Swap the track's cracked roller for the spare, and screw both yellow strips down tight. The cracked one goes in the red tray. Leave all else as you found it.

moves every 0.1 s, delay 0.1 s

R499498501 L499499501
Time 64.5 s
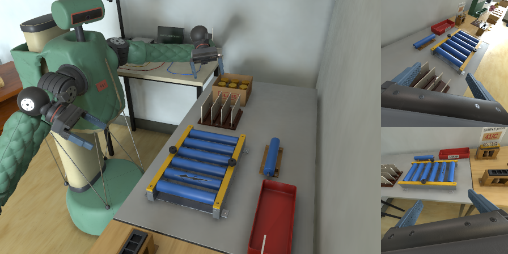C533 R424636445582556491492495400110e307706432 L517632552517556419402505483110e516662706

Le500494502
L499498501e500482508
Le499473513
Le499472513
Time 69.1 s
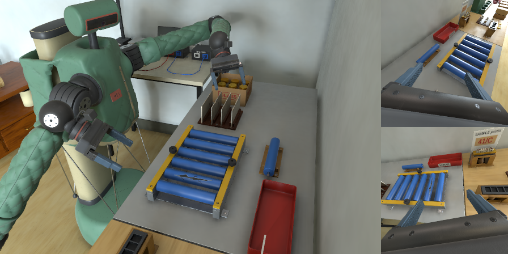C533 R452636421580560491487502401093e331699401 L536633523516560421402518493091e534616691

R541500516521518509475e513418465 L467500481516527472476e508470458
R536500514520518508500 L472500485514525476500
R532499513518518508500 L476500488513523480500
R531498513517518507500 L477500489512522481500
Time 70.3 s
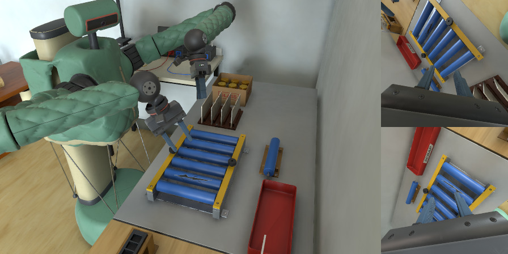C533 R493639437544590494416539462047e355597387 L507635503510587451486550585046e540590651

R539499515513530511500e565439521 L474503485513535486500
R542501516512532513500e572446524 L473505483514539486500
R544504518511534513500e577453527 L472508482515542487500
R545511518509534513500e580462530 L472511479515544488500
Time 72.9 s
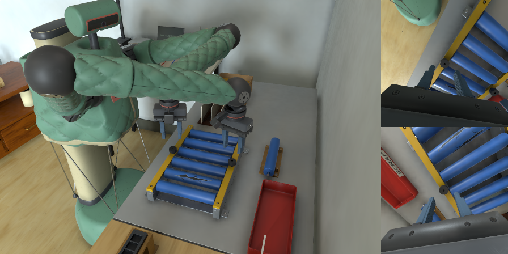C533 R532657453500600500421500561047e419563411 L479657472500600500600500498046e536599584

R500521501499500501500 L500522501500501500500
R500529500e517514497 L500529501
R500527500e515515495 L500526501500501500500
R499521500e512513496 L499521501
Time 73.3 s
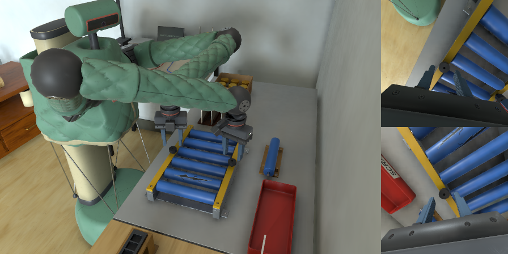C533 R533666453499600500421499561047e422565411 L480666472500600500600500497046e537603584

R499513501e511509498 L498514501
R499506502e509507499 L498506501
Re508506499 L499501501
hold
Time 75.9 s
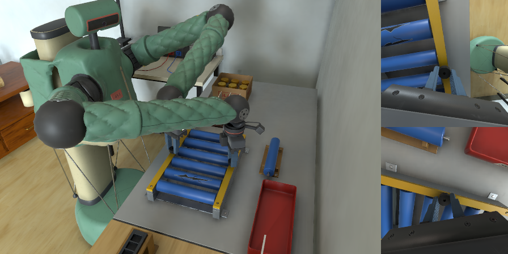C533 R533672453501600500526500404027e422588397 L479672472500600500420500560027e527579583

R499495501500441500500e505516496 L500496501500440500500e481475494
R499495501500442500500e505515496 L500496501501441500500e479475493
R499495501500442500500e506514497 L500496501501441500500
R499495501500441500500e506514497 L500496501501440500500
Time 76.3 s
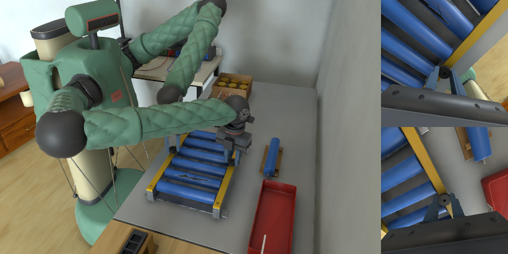C533 R533672453501600501593500464027e422595395 L479672472499600500405499469027e516563581

R499495501500441500500e506512498 L500496501501440500500
R499495501500440500500e506513498 L500496501500439499500
R499495501500442500500e506513498 L500496501500441499500
R499495501500442500500e506512498 L499495501500442499500
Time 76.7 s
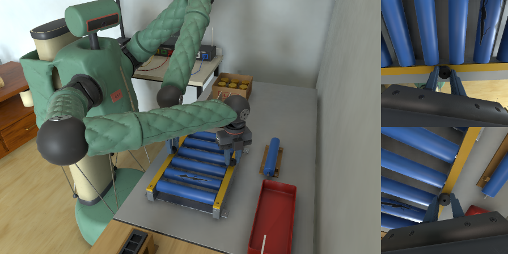C533 R533672453500600501593500537027e422598394 L479672472499600500452499412027e507553579

R499495501500445500500e506497503 L500495501501445499500
R499495501500444500500 L500495501501443500500
R499495501500443500500 L500495501500442499500
R499495501500444500500e505509499 L500495501500443499500
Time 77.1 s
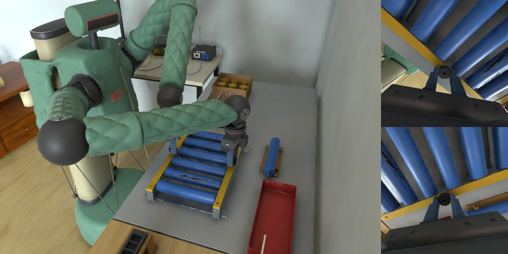C533 R532672453499600501539500592027e422598394 L479672472499600500530500405027e491541574

R499495501500447500500e505511498 L500495501501447499500e464487484
R500495501500455500500e505510498 L500495501501455499500e480495488
R500495501500472500500e504507499 L500495501500472499500e494501491
L500495501500489500500e502504494
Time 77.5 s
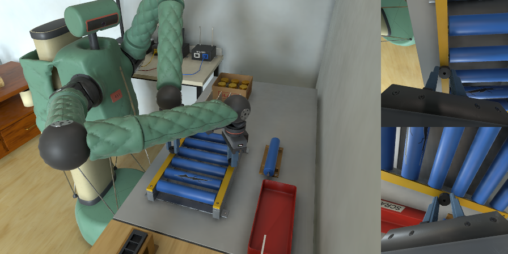C533 R532672453499600500469500595027e423601393 L479672472500600500586500449027e475533569

Le504505495
hold
R499495501500500500512 L500496501500501500512
hold
hold
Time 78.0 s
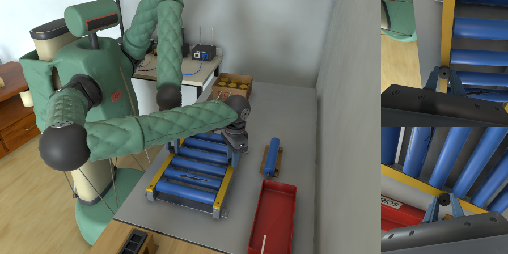C533 R532672453499600500467500594027e423601393 L479672472500600500587500450027e474533569

hold
R500500502500506500500 L499499502500505500500
R500500501500526500500 L499499501500525500500
R500499501500546500500e503497502 L499499501500546500500
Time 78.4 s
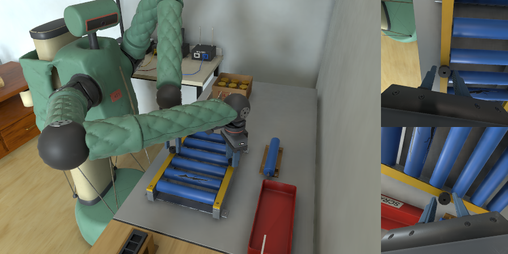C533 R532671453499600500470500595039e423601393 L479671472500600500585500448039e475533569

R500499501499557500500 L500499502500557500500
R500499502500559500500e503495503 L500499502500559500500
R499497502500559500500e502495503 L499499502500559500500
R498498501500559500500 L499499501500559500500
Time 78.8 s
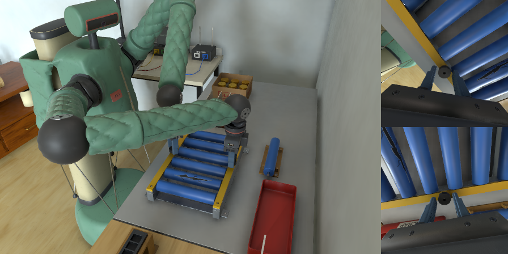C533 R533671453500600500540500591039e423597394 L480671472500600500529500404039e492542575

R499498501500559500500e503493503 L499498501499558500500
R499498501500558500500 L499498501499557500500
R499498501500559500500e504494504 L499499501500559500500
R499498501500559500500 L500500501500559500500
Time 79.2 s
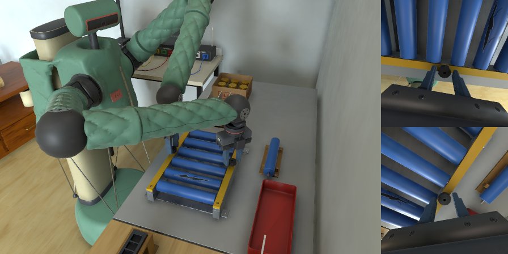C533 R532671453500600501598500521039e422592396 L479671472500600500440500420039e512558580

R500499502500559500500e505493505 L500499501500559500500e530538501
R500497501500559500500 L499498501500559500500
R499498501500558500500e505491505 L498498501500559500500
R499498501500559500500 L499499501499558500500
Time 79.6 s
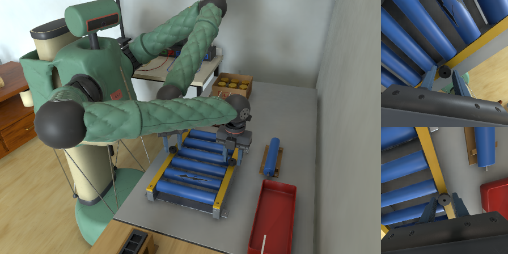C533 R533671453500600501581500442039e422587398 L479671472500600501400500491039e523572582

R499499502500559500500e506490507 L499499502499559500500e520534500
R500498502499558500500 L499499502500558500500
R499498501500559500500e507490508 L499499501500559500500
R499498501500559500500 L500499501500559500500e514532497
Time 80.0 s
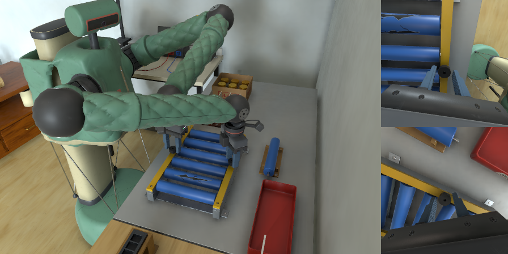C533 R533671453501600500512500401039e422580401 L479671472500600500426500568039e530584583

R499499500500559500500 L500499501500559500500
R500498501499558500500e509485511 L499498501500558500500
R500498501500560500500 L499499501500559500500
R499498502500559500500e510485513 L499499501500559500500e508526497
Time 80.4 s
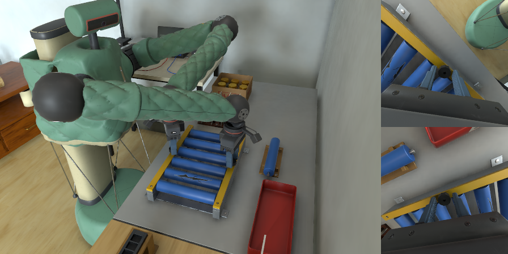C533 R533671452501600500442500418039e422575404 L480671472500600500490500600039e534592583

R499498501500559500500 L499499501500560500500
R499498501500559500500e511483516 L499499501500559500500
R499498501500560500500 L499499502500559500500
R499498501500558501500e513483518 L500499501500558500500e505522497
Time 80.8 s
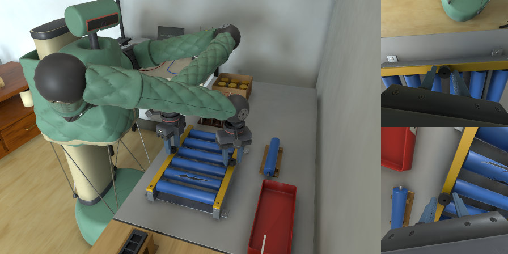C533 R533671453501600500401500489039e423566411 L479671472500600500568500573039e537601583

R500498501500558501475 L500499501500558500475
R499499501500541500500 L500499501500541500500
R499498501499518500500 L499499501500518500500
R499498501
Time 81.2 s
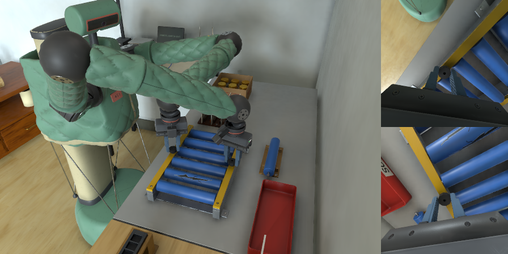C533 R533672453500600500419500559028e425557419 L479672472500600500600500509027e538608582

Re506508496
L500499501499500500500
R499498501500500500500
hold
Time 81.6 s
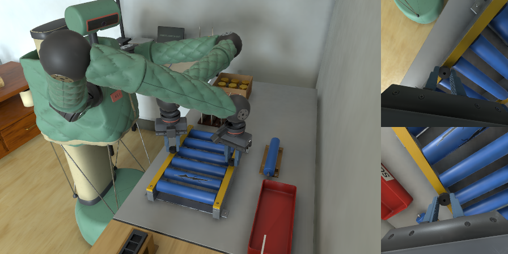C533 R532672453499600500421500561027e425557419 L479672472500600500600500505027e539608583

hold
R499497501500477500500 L500498501500476500500
R500497502500454500500 L500497501500452500500e496487499
R499496501500442500500 L500496501500440499500
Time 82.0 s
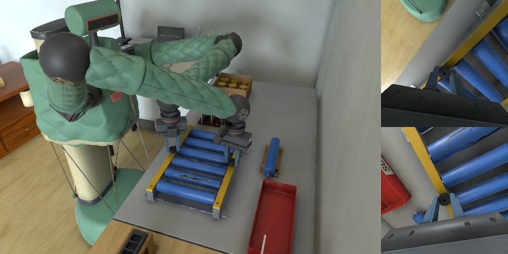C533 R533672453499600499410500544027e425558417 L479672472500600500597500526027e538608583

R499495502500442500500e500529479 L500496501500440499500
R500495502500440500500e500531479 L500496501500438499500
R500495502500440500500e501529481 L500496501500439499500e493480499
R500495502501440500500e502526484 L500496501500438499500e492478499
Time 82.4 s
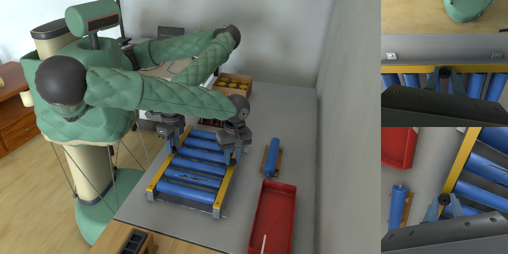C533 R533672452500600499407499464027e423568409 L479672472500600500546500589027e536600583

R499495502501441500500e502525486 L500496501500438499500e491478498
R499495502501441500500e502524487 L500496501500438499500e490478498
R499495502500441500500e503523488 L500496502500439500500e489477497
R499495502501442500500e503522489 L500496502501440500500e488477497
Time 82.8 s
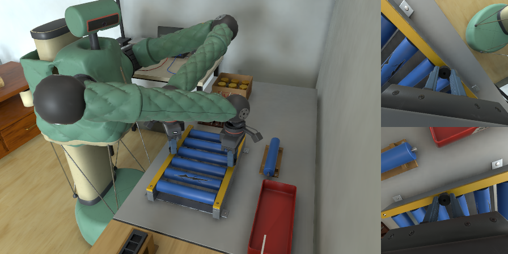C533 R533672453500600499465500406027e422577403 L479671472500600500463500593027e533590583

R499495502501441500500e503521490 L500495502501439500500e486476496
R499495501500441500500e504520492 L500495502501439499500
R499495501500441500500e504520492 L500495502501439500500
R499495501500441500500e504519493 L500495502501438500500
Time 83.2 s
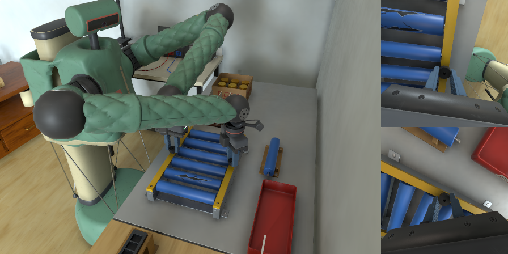C533 R533671453501600500555500416027e422585399 L479671472499600500403500524027e525575583

R499495501500441500500e505517494 L500495502501439500500
R499495501500441500500e505517494 L500495502501439500500
R499495501500442500500e505516495 L499495502501441500500
R499495501500441500500e505515496 L499495502501440500500
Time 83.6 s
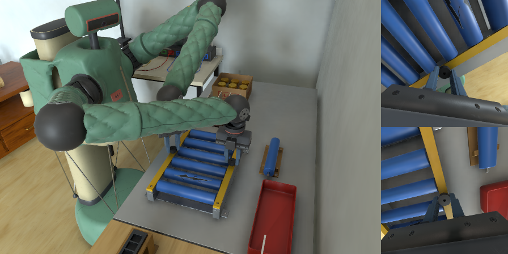C533 R533671453500600500597500474027e422590397 L479671472499600500413499451027e518565582

R499495501500442500500e505515496 L499495502501440500500
R499495501500442500500e506514497 L499495502501440500500
R499495501500440500500e506514497 L499495502501439499500
R499495501500441500500e506513498 L499495501501440499500
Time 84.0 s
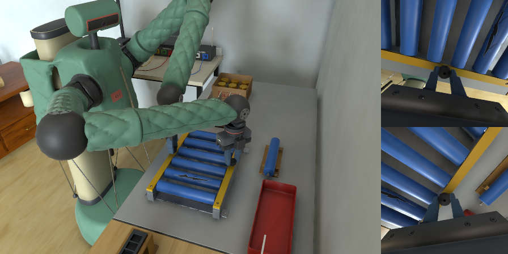C533 R533671453500600500584500554027e422595395 L480671472499600500479499402027e506552579

R499495501500442500500e506512498 L499495501501441499500
R499495501500440500500e506512498 L499495501500439500500
R500495501500440500500e506512498 L499495501500439500500
R500495501500441500500e506512498 L499495501501440499500
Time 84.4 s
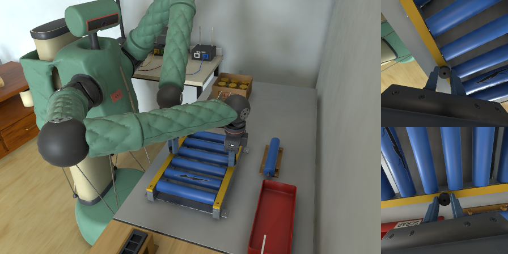C533 R532671453499600500516500599027e422599393 L479671472499600499560500420027e489540574

R500495501500459500500e505509499 L500495501501458499500
R499495501500480500500 L500495501500480500500
hold
hold
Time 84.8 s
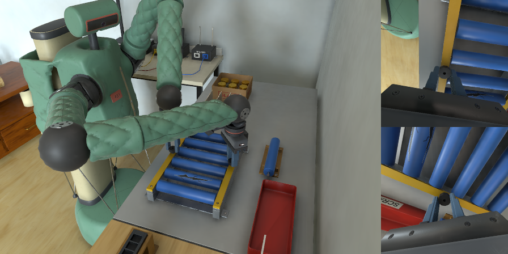C533 R532671453499600500468500595027e423602393 L479671472500600500591500458027e474533569

R499495501500501500512 L500495501500500500512
hold
R499495501
hold
